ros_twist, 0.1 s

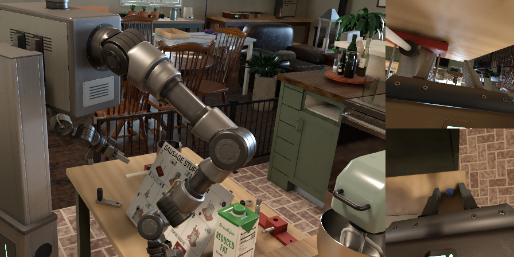R -16 -528 21, -13 -48 -86, -97 26 1, 41. L 426 102 85, 73 -31 -61, 38 92 -1, 56. Base. Camera -721 -1045 852, 77 53 -36, 59 -80 7

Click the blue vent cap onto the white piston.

right_twist: {linear: {x: 0.000, y: 0.000, z: 0.000}, angular: {x: 0.00, y: 0.00, z: 0.00}}
right_gripper: {position: 0.041}
left_twist: {linear: {x: 0.000, y: 0.000, z: 0.000}, angular: {x: 0.00, y: 0.00, z: 0.00}}
left_gripper: {position: 0.056}
cmd_vel: {linear: {x: 0.000, y: 0.000}, angular: {z: 0.00}}
